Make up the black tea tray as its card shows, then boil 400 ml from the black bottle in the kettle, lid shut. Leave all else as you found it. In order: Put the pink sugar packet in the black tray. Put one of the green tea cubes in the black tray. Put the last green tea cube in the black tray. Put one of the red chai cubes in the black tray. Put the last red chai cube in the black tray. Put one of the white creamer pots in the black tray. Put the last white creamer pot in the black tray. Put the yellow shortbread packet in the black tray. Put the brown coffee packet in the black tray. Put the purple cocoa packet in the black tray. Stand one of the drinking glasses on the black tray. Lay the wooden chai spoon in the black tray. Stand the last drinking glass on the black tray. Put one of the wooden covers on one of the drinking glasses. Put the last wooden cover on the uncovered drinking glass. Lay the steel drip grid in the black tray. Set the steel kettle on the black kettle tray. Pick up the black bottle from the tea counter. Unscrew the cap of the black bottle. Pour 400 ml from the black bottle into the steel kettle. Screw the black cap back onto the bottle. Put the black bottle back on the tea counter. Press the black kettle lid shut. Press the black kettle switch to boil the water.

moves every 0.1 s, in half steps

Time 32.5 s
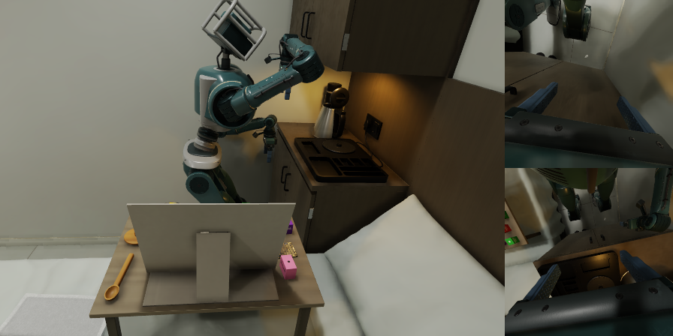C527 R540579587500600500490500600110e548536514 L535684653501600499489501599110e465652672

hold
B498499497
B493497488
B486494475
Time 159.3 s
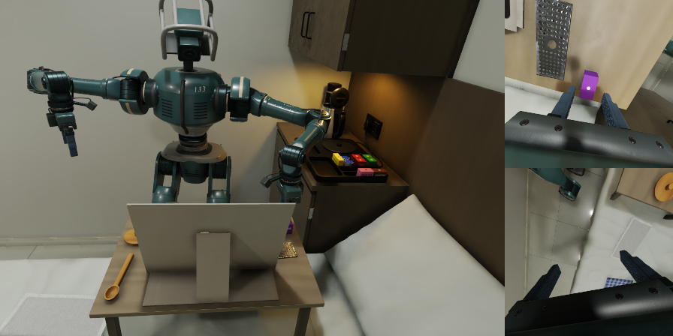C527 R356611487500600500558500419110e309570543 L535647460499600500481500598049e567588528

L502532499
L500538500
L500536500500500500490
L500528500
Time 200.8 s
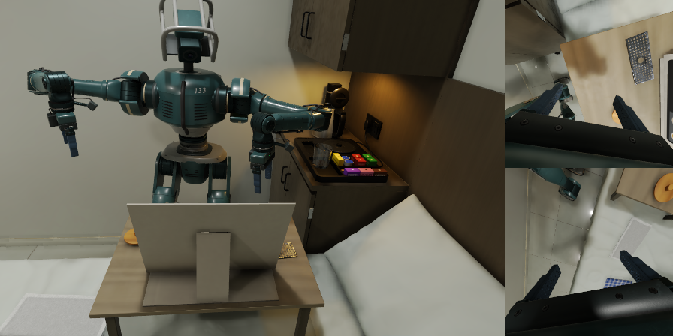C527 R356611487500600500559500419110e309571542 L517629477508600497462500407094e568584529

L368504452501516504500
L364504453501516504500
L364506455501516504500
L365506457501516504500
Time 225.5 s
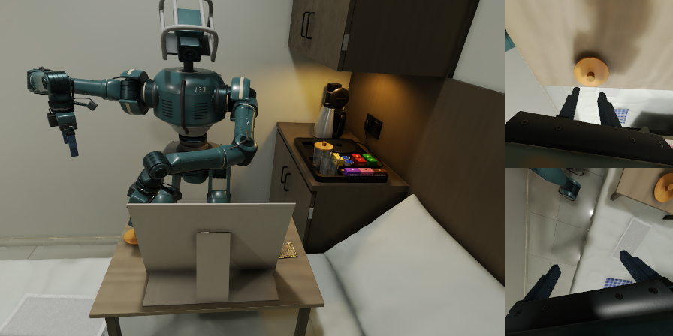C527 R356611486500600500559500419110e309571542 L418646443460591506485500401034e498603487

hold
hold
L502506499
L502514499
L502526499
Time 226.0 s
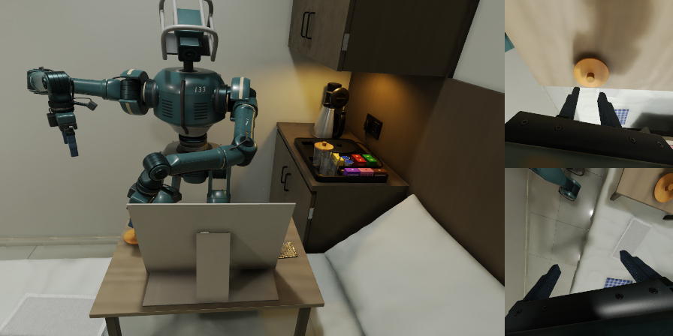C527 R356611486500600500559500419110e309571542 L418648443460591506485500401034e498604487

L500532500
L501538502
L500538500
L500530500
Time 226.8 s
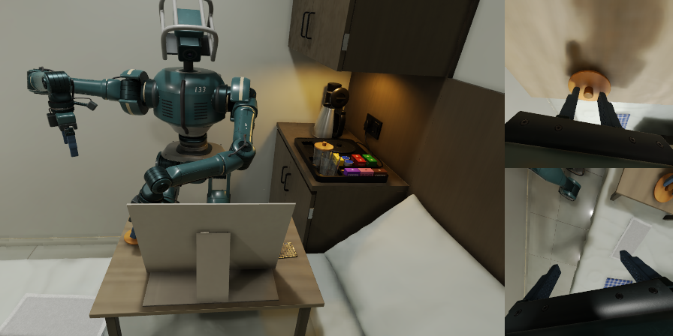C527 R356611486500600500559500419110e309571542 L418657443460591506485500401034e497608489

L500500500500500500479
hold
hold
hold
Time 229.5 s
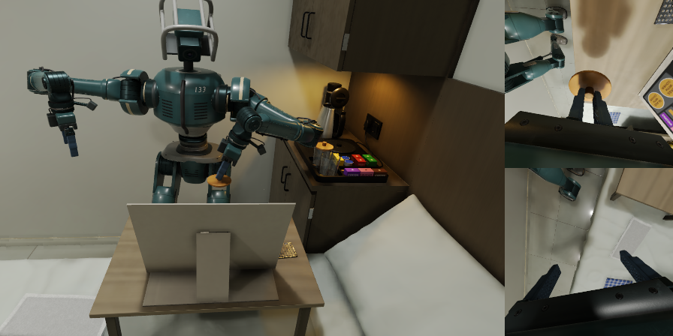C527 R356611486500600500559500419110e309571542 L483619473460592501494499400016e560594517

L613472545502494501500
L599476538
L573482526502498499500
L553488519502498499500
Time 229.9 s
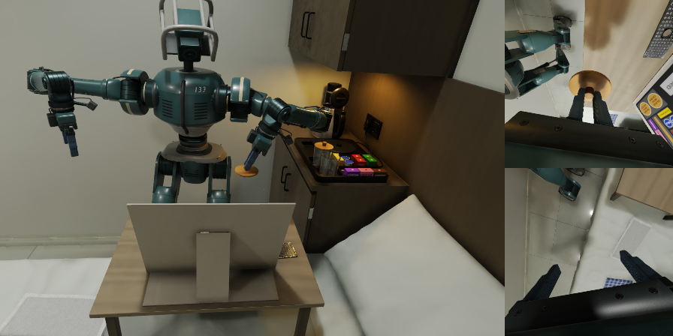C527 R356611487500600500559500419110e309571542 L503614481459591501497500400016e570587536

L553490519
L569486525500496500500
L593482538
L612478547500496500500
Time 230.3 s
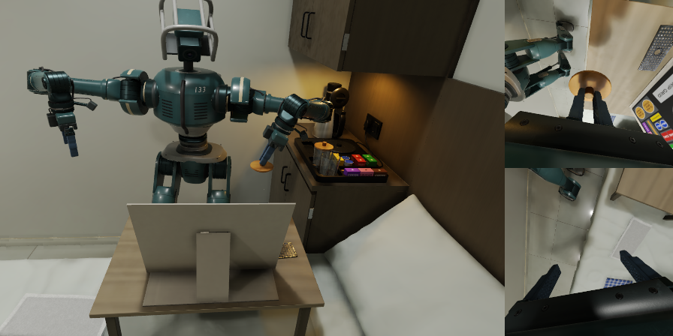C527 R356611486500600500559500419110e309571542 L517611487459591500500500400016e574581551

L619478553500494500500e506454610
L622480557502494499500e496460602
L619484560502494499500
L618486564
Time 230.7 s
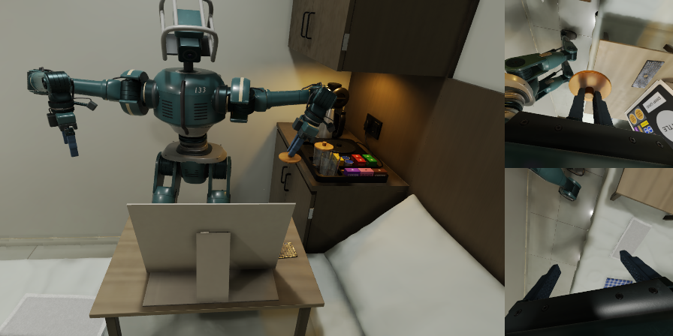C527 R356611486500600500559500419110e309571542 L539607497459591499503500400016e574572573

L617490569499496498500
L614494571500496500500
L612498574502496499500e481486555
L611500576502496499500e484492541
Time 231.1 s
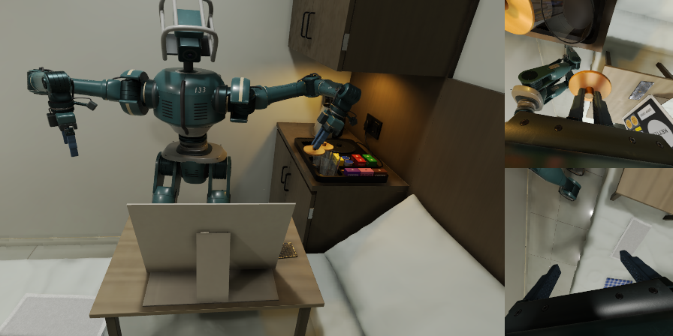C527 R356611486500600500559500419110e309571542 L566605514459591497507500400016e569566587

L599504571502496499500e485486531
L584506561501496498500e487476520
L558512539e492480508
L532518520
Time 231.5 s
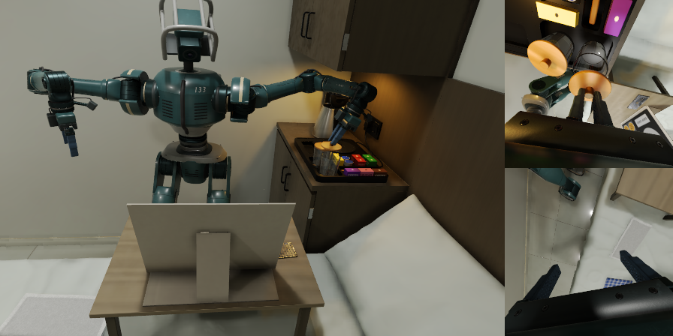C527 R356611486500600500559500419110e309571542 L584607526460592496510500400016e566562592

L512514507500500500500
hold
hold
hold
hold
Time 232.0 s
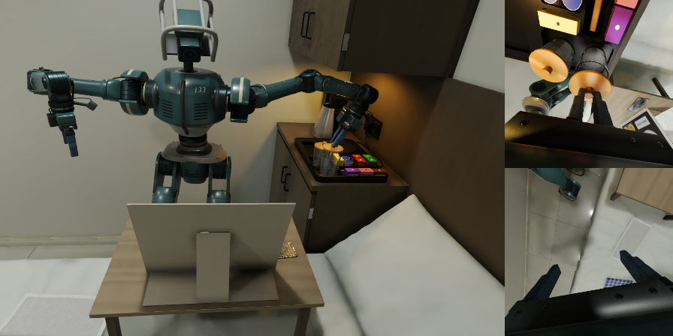C527 R356611486500600500559500419110e309571542 L586609527460592496510500400016e566563592

L498508501
L498518501
L498530501
L498538501
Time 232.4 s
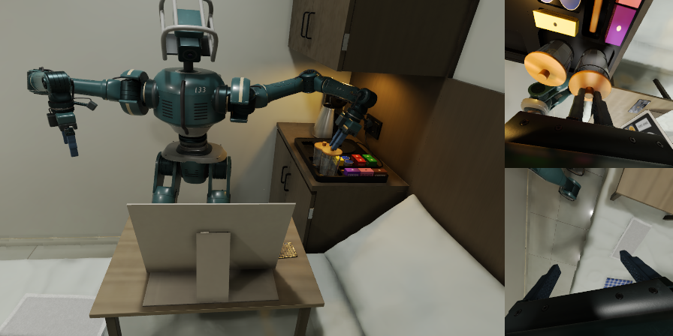C527 R356611486500600500559500419110e309571542 L585613527460591496510500400016e566563592

L500534500
L500522500
L500510500
hold
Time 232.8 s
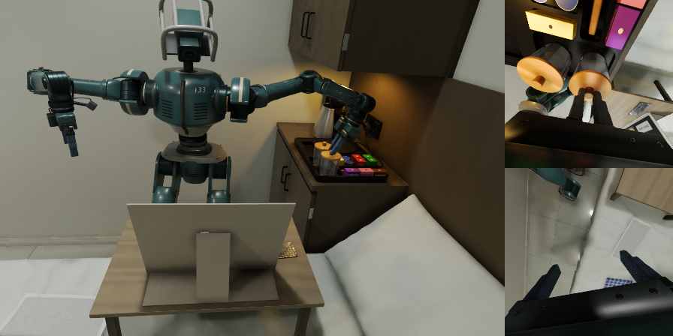C527 R356611486500600500559500419110e309571542 L585617527460591496510500400016e566563593

hold
hold
hold
L500500500500500500500
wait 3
R503502497500506500472 L500500500500500500513
R507506494500514500500 L500498500
R515510486500528500500 L500488500
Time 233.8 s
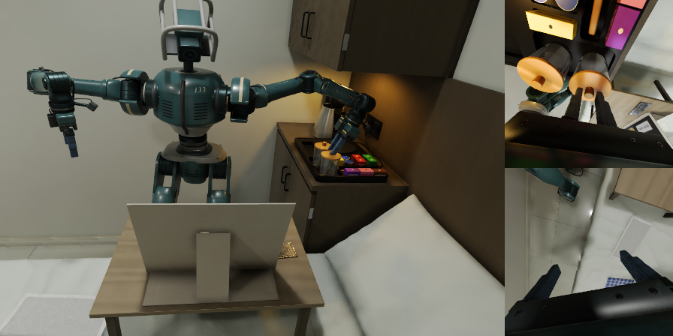C527 R357612486500600500555500416110e309571541 L585617527460591496510500400028e566563593

R522514480500542500500 L498476499500502500500
R527518476500554500500 L491472488498506501500
R530520473500560500500 L478478473495514503500
R532520471500560500500 L458498449491528504500
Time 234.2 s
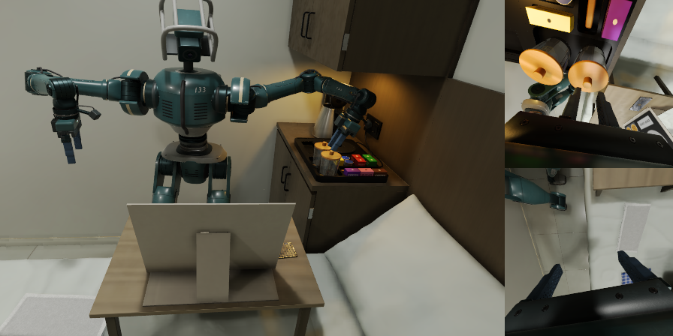C527 R362615481500600500521500402098e311570535 L583612525459591496505498400029e567563591

R528520474500558500500 L440520429485540506500
R522516480500548500500e512490476 L428530422484546508500
R517512485500536500500 L423530427482546511500
R513506488498526499500 L438522446486534508500
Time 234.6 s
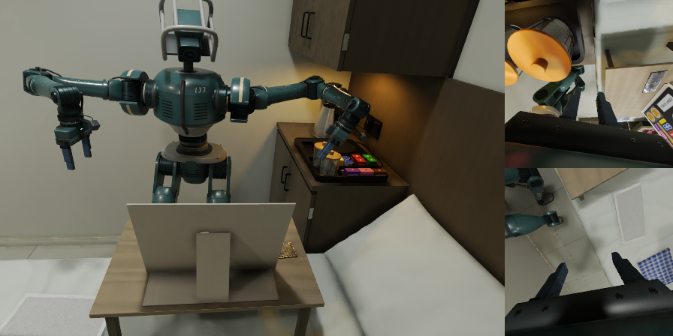C527 R367618477500600501486501401082e314568529 L569616510454589500474486404029e571568581

R512508491498524499500 L454516465489524507500
R517510485500534500500 L459512471489520507500
R524516479500544500500 L451516470489524507500
R530520472500554500500 L434520461486530510500
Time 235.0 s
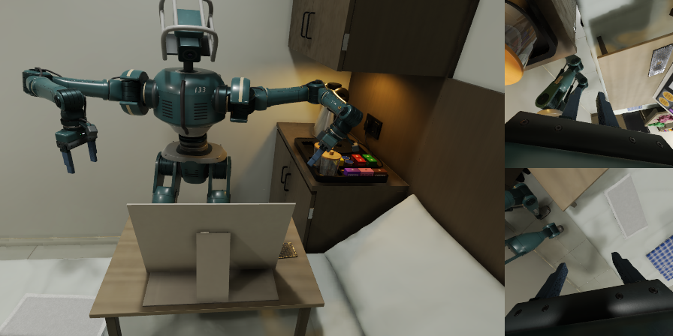C527 R371621473500600500463500407082e317568525 L559619502450586501459477412029e573571576

R532522471500560500500 L423520460485534512500
R532522471500556500500 L436516467487528512500
R528520474500550500500e523492469 L451512478490520509500
R520512482500536500500 L451508480488516509500
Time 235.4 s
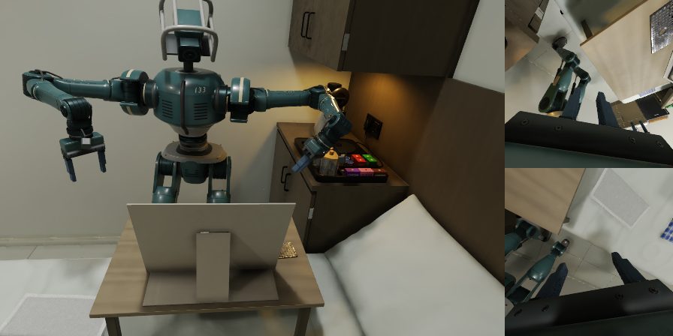C527 R377625467500600501429500429082e322567517 L546623496444583504444466424029e574574568

R513506488498522501500 L439506473485518512500
L421504459477520516500
R501502498500502500500 L410502449472518520500
L424498456476510519500
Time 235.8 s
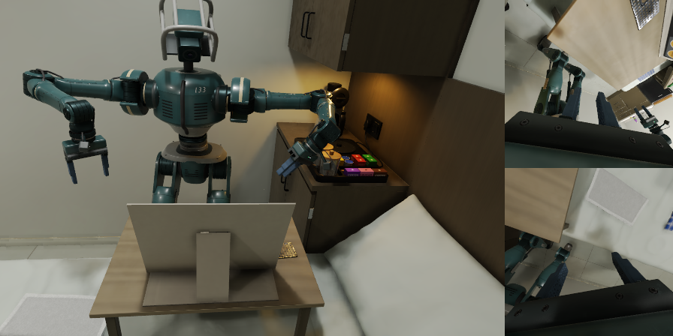C527 R379626466500600500423500437082e323567515 L530624487436577500439449439029e575577562

L446496467481504515500
L455494470483502513500
L448492466481502513500
L426486453473502522500
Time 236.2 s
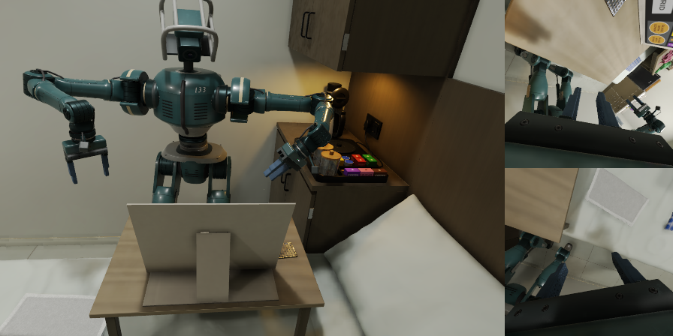C527 R379626466500600500423500436082e323567515 L520623481429570493443437447029e575579558

L409478443468500527500
L415476450470498527500
L432476460475496523500
L449478472482496517500
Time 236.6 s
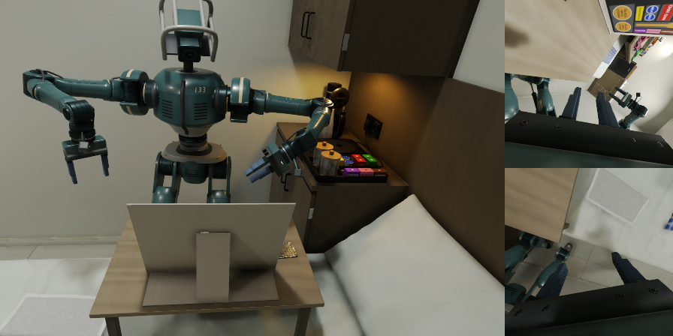C527 R379626466500600500423500436082e323567515 L502618470417552479457417464029e574583552

L457478476483496515500
L440468468479494522500
L418454457473490532500
L407442452468484537500e492518461
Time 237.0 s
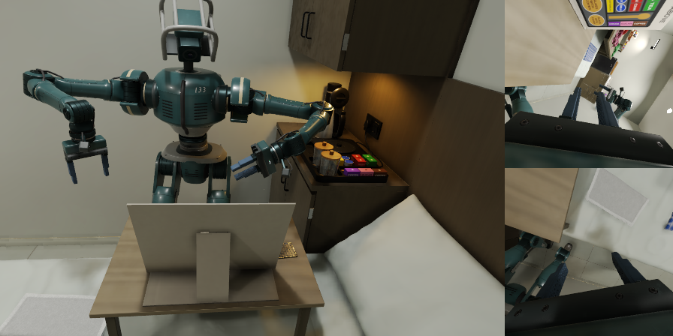C527 R379626466500600500423500436082e323567515 L489611463412534468472407476029e573586547

L412438455468482537500e486524456
L436450467476484527500
L459468478486490518540
L473476482493494514540
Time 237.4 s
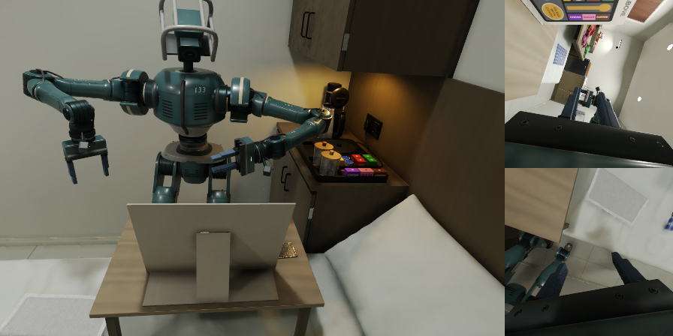C527 R379626466500600500423500436082e323567515 L475600456411510455494401491035e571591539

L472480478500496515540
L454470465506494521540
L435460449510494530540
L422450440512492538540
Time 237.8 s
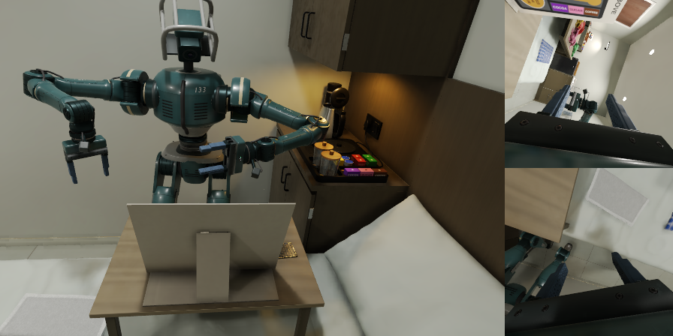C527 R379626466500600500423500436082e323567515 L466594449412497452510401488071e566597530

L422450440513492540533
L436460453511492532500
L454472467510494524500
L465474476509496520500
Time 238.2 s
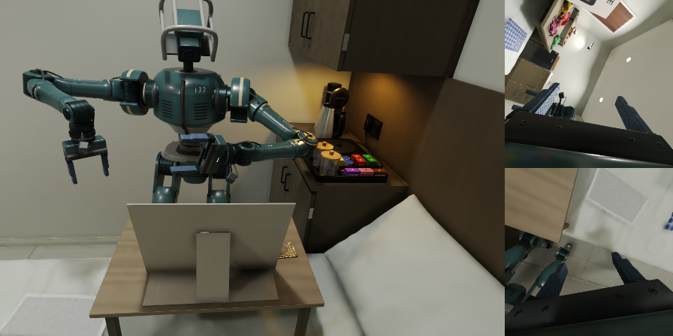C527 R379626466500600500423500436082e323567515 L453586439417481447533408481104e555608517

L464472481510498522500
L457462486512498532500
L455454493515498542500
L467460500514498538500
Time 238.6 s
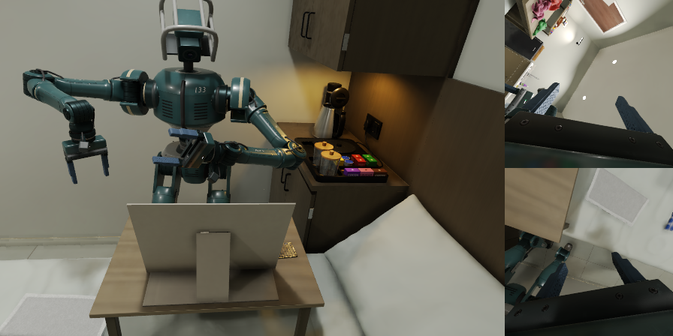C527 R379626466500600500423500436082e323567515 L444578436423468444553420473104e543619511

L483468507510500530500
L493468514509498533500
L502466514513496540500
L515470509516496543500
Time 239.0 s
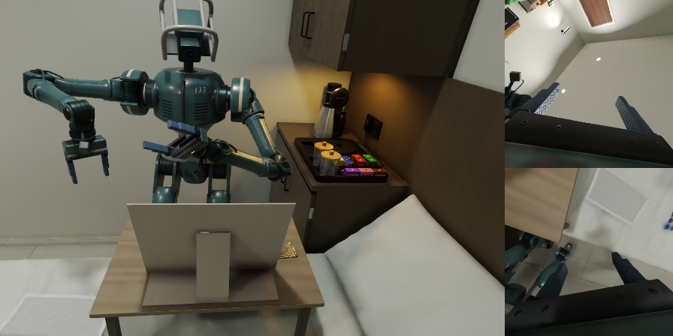C527 R379626466500600500423500436082e323567515 L442572437432456441569435469104e530632513

L526478504516494539500
L529490501514492531500
L527502501515492525500
L526532514529488523500
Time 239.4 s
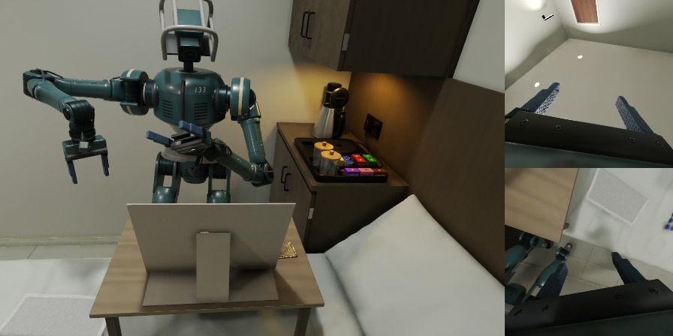C527 R379626466500600500423500436082e323567515 L448569438449447432586462466104e517643520

L527556524541484522500
L520542522531488515500
L508516508
hold
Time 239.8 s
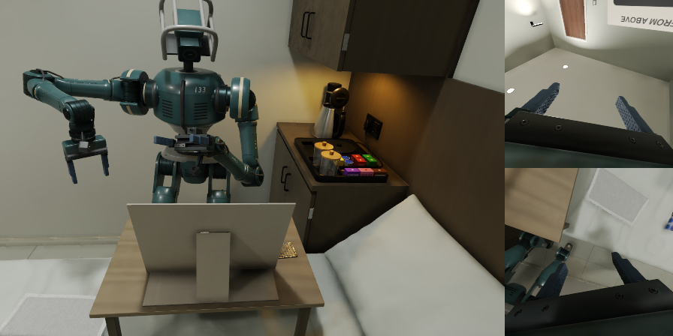C527 R379626466500600500423500436082e323567515 L452577442460457419592478467104e509651531

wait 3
L498500501
hold
L498500501
hold
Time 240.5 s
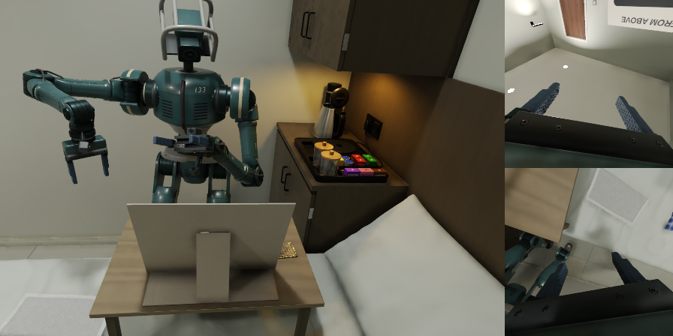C527 R379626466500600500423500436082e323567515 L452577442460457419592478467104e509651531

hold
hold
L507552525528492505500
L515602548556484510500
L513616559563482510500
